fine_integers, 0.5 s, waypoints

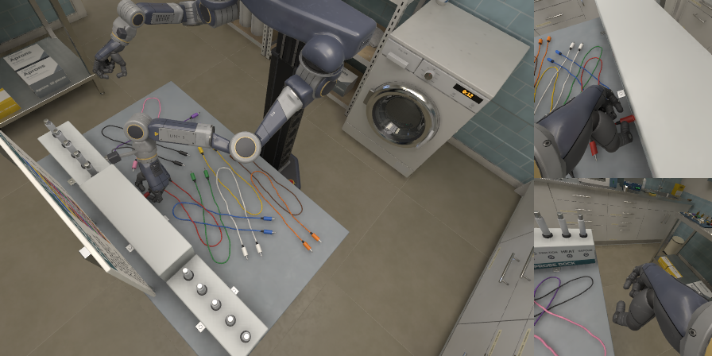R 439 -401 127, 24 34 -91, 82 -58 0, 14, tips 17 26 106, 18 67 107, 6 43 74, -10 40 66, -21 39 59. L 633 20 63, 40 -21 -89, 6 -96 26, 9, tips 17 -30 106, 18 -65 108, 6 -43 74, -10 -41 65, -22 -39 59. Base. Camera 732 521 982, -41 -26 -88, -67 73 10
43950,-40105,12689,-25643,-13289,-5643,1410,1707,2625,10621,1757,6723,10739,595,4348,7398,-1004,4034,6568,-2133,3878,5910,63255,2003,6346,28344,1692,5862,922,1746,-2955,10647,1760,-6452,10800,635,-4303,7406,-972,-4056,6527,-2178,-3918,5919,0,0,0

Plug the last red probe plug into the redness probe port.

43903,-40079,12768,-25572,-13396,-5640,1417,1711,2616,10622,1756,6727,10733,593,4358,7400,-1018,3972,6678,-2080,3871,5998,61019,2152,7957,28273,-2930,5504,948,1754,-2952,10647,1762,-6518,10784,633,-4346,7342,-975,-4016,6567,-2162,-3922,5931,31,-12,0
